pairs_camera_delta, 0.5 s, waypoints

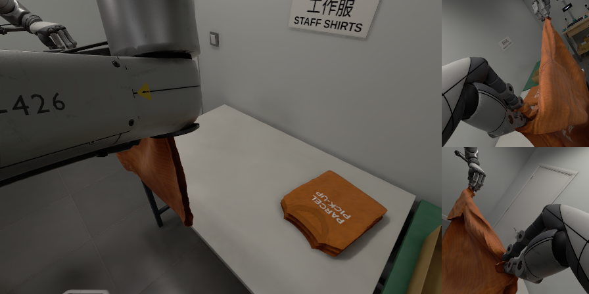R -140 -121 400, -15 41 90, -31 -88 35, 0, tips 17 42 135, 26 54 136, 2 52 134, -12 50 131. L -539 -316 765, 45 78 43, -82 19 54, 0, tips 17 -43 134, 26 -55 136, 7 -53 136, -11 -51 131. Base. Camera 792, -2 -78 -63

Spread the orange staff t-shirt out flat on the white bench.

R: position x=+1 y=+43 z=+33 rotation rx=+0.0 ry=+0.1 rz=+0.0 thumb thumb_x=+6 thumb_y=+42 thumb_z=-23 index index_x=-8 index_y=-24 index_z=-12 middle middle_x=+3 middle_y=-10 middle_z=-5 ring ring_x=+0 ring_y=+1 ring_z=+1 | L: position x=+1 y=+42 z=+35 rotation rx=+0.1 ry=+0.0 rz=+0.0 grip=+1 thumb thumb_x=+5 thumb_y=-40 thumb_z=-21 index index_x=-8 index_y=+26 index_z=-13 middle middle_x=-2 middle_y=+14 middle_z=-8 ring ring_x=+0 ring_y=-1 ring_z=+0 | base forward=+0 left=+0 turn_left=+0.0
